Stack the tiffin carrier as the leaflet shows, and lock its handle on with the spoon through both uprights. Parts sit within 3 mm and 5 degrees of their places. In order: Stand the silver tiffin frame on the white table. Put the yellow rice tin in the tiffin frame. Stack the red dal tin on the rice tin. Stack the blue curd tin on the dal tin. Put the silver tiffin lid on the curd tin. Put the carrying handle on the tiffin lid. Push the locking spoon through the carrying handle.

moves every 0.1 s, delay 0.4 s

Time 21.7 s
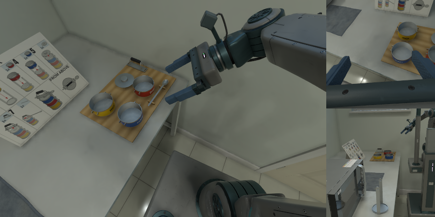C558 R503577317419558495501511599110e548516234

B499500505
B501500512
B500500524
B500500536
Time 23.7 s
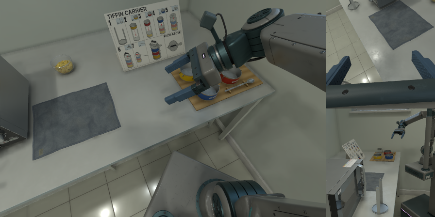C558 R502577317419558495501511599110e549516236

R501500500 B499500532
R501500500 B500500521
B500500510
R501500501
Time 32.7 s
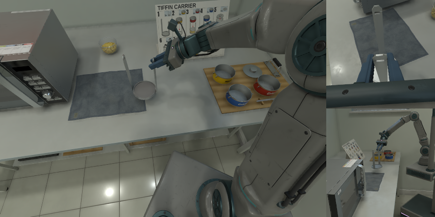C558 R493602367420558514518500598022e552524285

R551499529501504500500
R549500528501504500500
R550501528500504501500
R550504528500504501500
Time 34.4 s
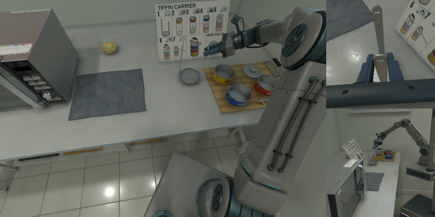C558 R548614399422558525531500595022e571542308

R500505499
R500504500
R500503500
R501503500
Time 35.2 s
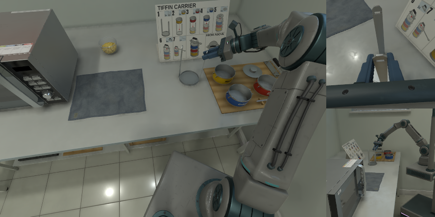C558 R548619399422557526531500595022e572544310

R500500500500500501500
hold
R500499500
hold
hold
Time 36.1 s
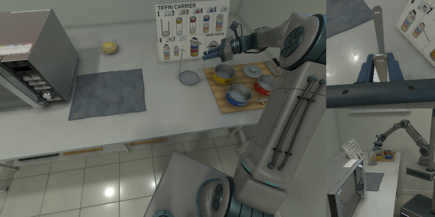C558 R549620399421556526531500595022e572544310

hold
hold
R506493498
R512484495500500500497
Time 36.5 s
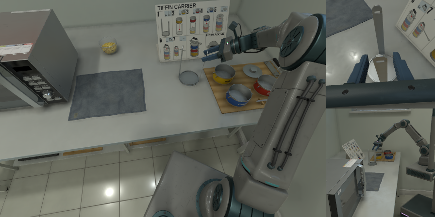C558 R548620399422557526531500595043e572544310

R520474493
R526470492
R534479489499500499500
R539496487499501499500
R538517488499502498500
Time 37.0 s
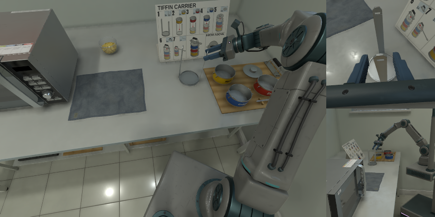C558 R552615397422557526531500595040e573542308

R535533488499502498496
R532540489499502498500
R532540490499502498500
R530537490499503498500
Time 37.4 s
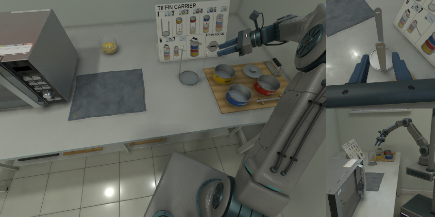C558 R566610393423559526532500595040e577541305

R526533491499503498500
R519524493
R513516496500501498497
R506508498500500499497
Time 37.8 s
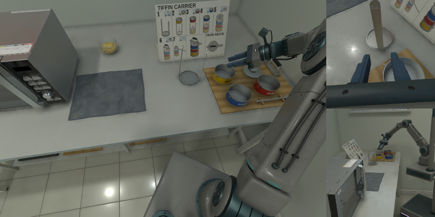C558 R580626388426561528535501594036e585547307

hold
R500500500
hold
hold
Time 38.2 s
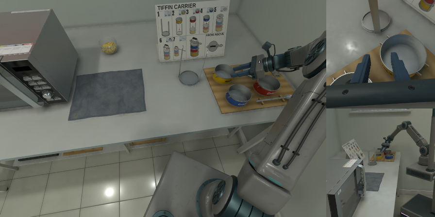C558 R587635386428563529538500593033e588550308

hold
R492504503
R485510506500500500494
R479515508
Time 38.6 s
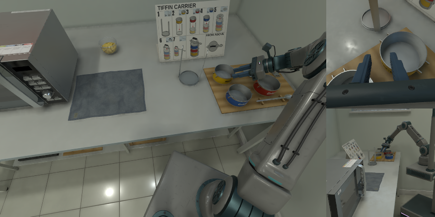C558 R588635386428563529537501593033e588550308

R478518509500500500495
R482520507
R488521504500500500497
R495518502
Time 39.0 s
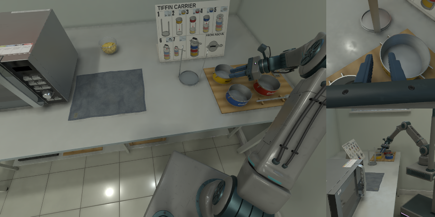C558 R582639388428563529537501593027e587551310

R497515501
R498509501
hold
hold
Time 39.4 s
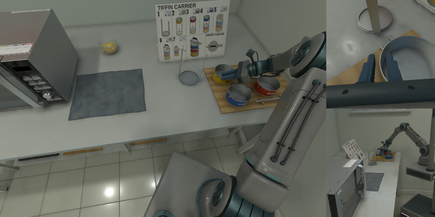C558 R577647390428563529537501593019e586555314

R501500500500500499492
hold
R500500500500500500496
hold
R500499500500501500497
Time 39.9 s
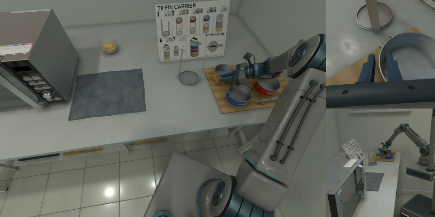C558 R576650390428563529537501593018e587556315

hold
hold
hold
R500490500
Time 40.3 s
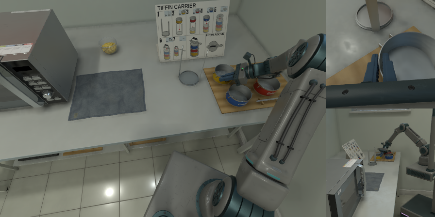C558 R576650390428563529537501593007e586556315

R500477500
R500463499
R499454499
R497450499500502500500
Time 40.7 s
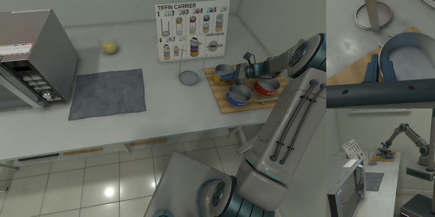C558 R576648390428563529538501592007e586555314

R496452498500506500500
R494458497500512500500
R494463496500517500500
R493466496501519500500
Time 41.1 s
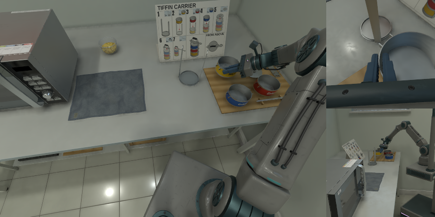C558 R576630390429563530539501592007e582546308

R493466495501519500500
R492466495500518500500
R492466495500518500500
R493469495500518500500
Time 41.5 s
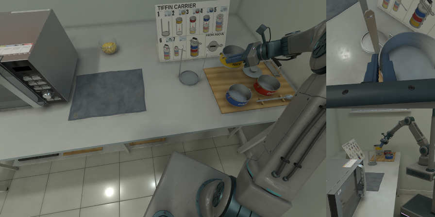C558 R573614388437563545559500581007e574533295

R494472495500516500500
R496479496500512500500
R497486497500508500500
R499493499
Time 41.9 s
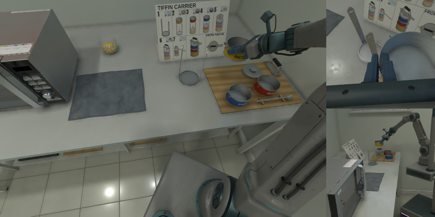C558 R570600386452563560578500562007e564523281

hold
hold
hold
R490499502
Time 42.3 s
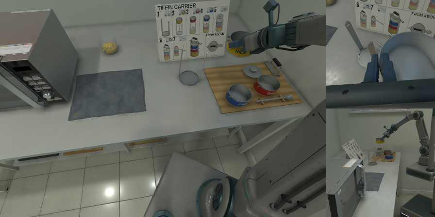C558 R569594385460563566586501552007e559520274

R479499506
R466500510500500499500
R457500513
R451499515
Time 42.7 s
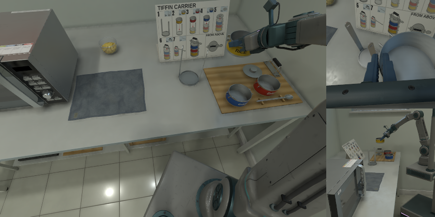C558 R567594385459563566586501552007e559520274

R449499516
R449500515
R450501514
R457504512
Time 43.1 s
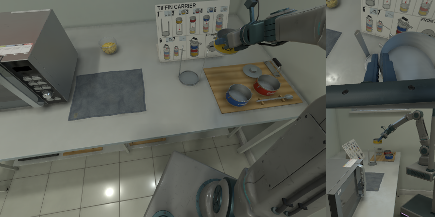C558 R550594391460564566585500552007e555520274

R466510510
R481518506
R492524502
R499528500
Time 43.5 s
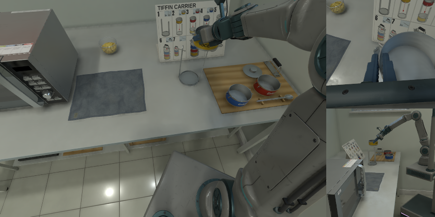C558 R530595397460564566586500552007e551521278

R500529500e503506514
R501529500
R500530499
R501533499
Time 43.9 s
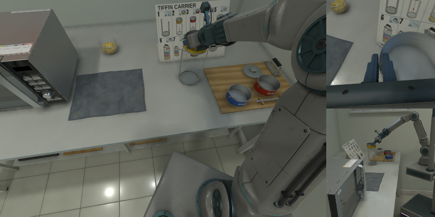C558 R524604399460564566585500552007e552523284

R501536500
R500537500
R500537500
R500537499
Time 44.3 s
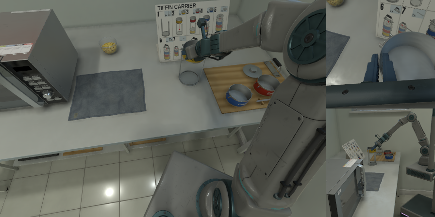C558 R525618399460564566585500552007e554527291

R500537500
R500535500
R500532499
R500525499
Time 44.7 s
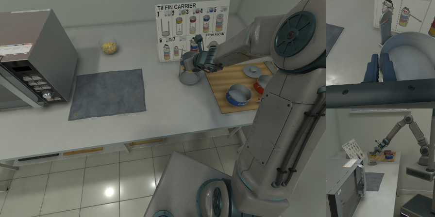C558 R525633399460564566585500552007e555532300

R500517500
R501511500
R500508500
R500505500
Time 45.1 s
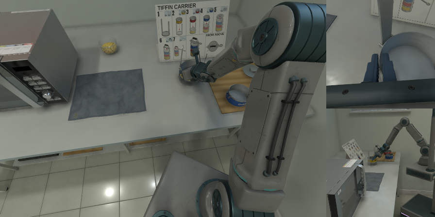C558 R524647399460564566585500552007e552538309

hold
hold
R501500499500500500512
hold
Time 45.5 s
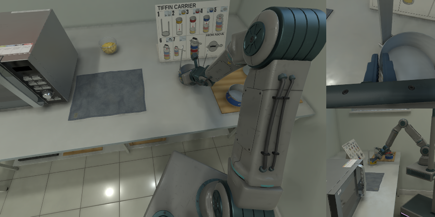C558 R525651399460563566585500552007e552541311

R500500500
hold
hold
hold
R501489499
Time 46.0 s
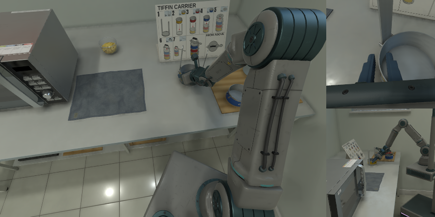C558 R525651399460563566585500552019e552541311

R502476498500500500503
R504462494
R506455489
R510451482
R514452477
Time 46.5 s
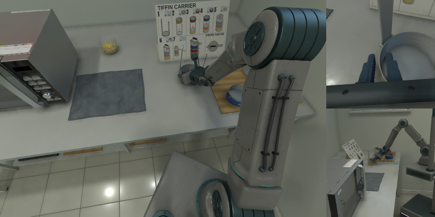C558 R525648398460563566586500552019e553538308

R518454475
R522458475500500500503
R532469477499497500500
R543483480499495501500
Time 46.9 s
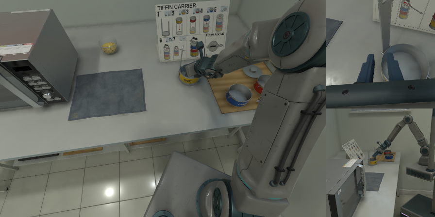C558 R528629393460563566586500552022e556527291

R552498485499494501500
R553508489500493500500
R553513491500493500500
R554514492500493500503
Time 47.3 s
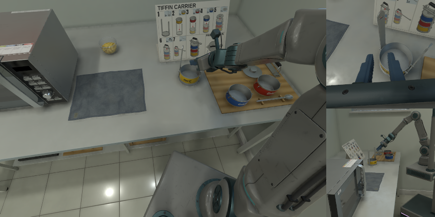C558 R540613383459564565584500554025e557521276

R554514491500493500500
R553514491500493500503
R553513491500493500500
R553513491500493500500
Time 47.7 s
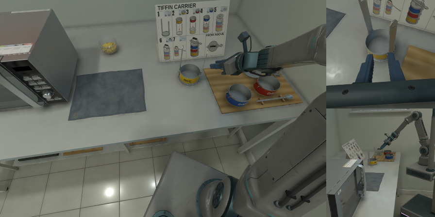C558 R562617378452563561579500561025e566524280

R553514491500494500500
R553514491500494501500
R553513491500493500500e531524516
R553513491500493500504
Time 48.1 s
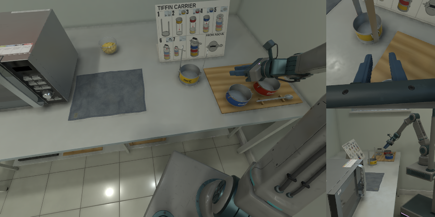C558 R584622374446563556572500569029e578530287

R553513491500494500500
R553513491500494500500
R550512492501494500500
R544511493501494500500
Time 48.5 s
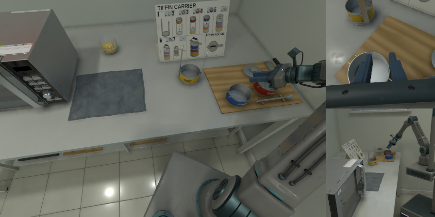C558 R607628370441563550565500576030e592540293

R534509494500496500500
R522506496500498500500
R510503498500499500500
hold
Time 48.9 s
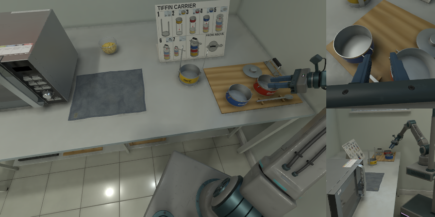C558 R628633366436563544557500582033e606553296

hold
hold
hold
R494504505
